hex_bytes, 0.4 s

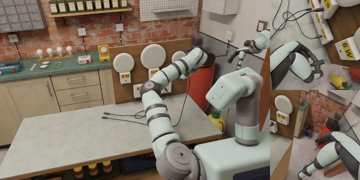R 482 399 910, -38 93 0, 0 0 100, 81, tips 13 -10 103, 18 89 104, 3 90 105. L 269 483 975, 41 54 73, 71 -70 11, 3, tips 15 -26 91, 16 -45 93, 6 -38 52. Base. Camera 677, -3 50 87, 100 6 0

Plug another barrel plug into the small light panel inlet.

80080580380080080000080080080080080080080080080091070A9F883C82A79EFFF80F7A67CC8138577B4800800800800800800
